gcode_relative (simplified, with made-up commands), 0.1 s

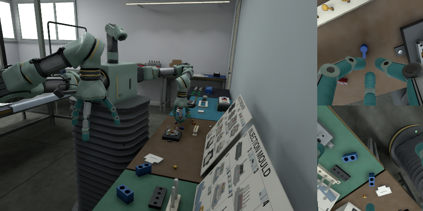R 313 -476 242, 0 0 -100, -49 87 0, 142, tips 0 -82 147, 71 41 147, -71 41 147. L 368 214 62, 0 -1 -100, 30 -95 1, 18, tips 0 17 147, 14 -8 147, -14 -8 147. Base. Camera 763 -942 485, -41 87 -26, 90 44 4

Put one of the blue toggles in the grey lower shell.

T2 G91 G1 X0.7 Y0.2 Z-0.7
